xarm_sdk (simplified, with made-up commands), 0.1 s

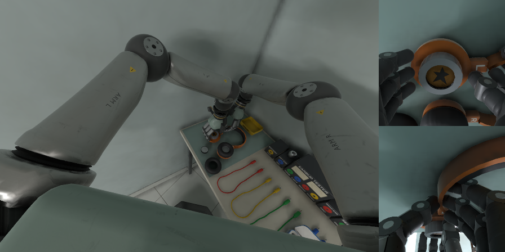R 613 -108 27, -36 28 -89, -62 -79 0, 0, tips 0 -11 144, 23 11 143, 0 6 147, -23 8 145. L 549 -46 41, -1 1 -100, 51 -86 -1, 66, tips 0 42 145, 23 -41 147, 0 -41 147, -23 -41 147. Base. Camera 131 13 625, 60 12 -79, 19 -98 0
right.set_servo_cartesian([613.0, -108.1, 27.3, -180.0, 27.1, -38.2])
right.set_gripper_position(0)
right.move_thumb(0.0, -10.7, 143.8)
right.move_index(23.0, 11.0, 143.1)
right.move_middle(0.0, 6.2, 146.6)
right.move_ring(-23.0, 8.4, 145.5)
left.set_servo_cartesian([549.1, -46.0, 41.1, -179.3, 0.2, 30.6])
left.set_gripper_position(442)
left.move_thumb(0.0, 42.1, 144.7)
left.move_index(23.0, -41.3, 146.5)
left.move_middle(0.0, -41.1, 146.6)
left.move_ring(-23.0, -40.9, 146.8)
base.move(0.0, 0.0, 0.0)

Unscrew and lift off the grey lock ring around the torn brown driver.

right.set_servo_cartesian([613.3, -108.0, 27.2, -179.9, 26.9, -38.1])
right.set_gripper_position(2)
right.move_thumb(0.0, 8.2, 133.8)
right.move_index(23.0, 2.9, 139.2)
right.move_middle(0.0, -9.9, 138.5)
right.move_ring(-23.0, -2.6, 140.5)
left.set_servo_cartesian([547.9, -46.5, 40.9, -179.8, 0.2, 2.2])
left.set_gripper_position(445)
left.move_thumb(0.0, 42.3, 144.7)
left.move_index(23.0, -41.8, 146.5)
left.move_middle(0.0, -41.1, 146.5)
left.move_ring(-23.0, -41.4, 147.0)
base.move(0.0, 0.3, 0.0)
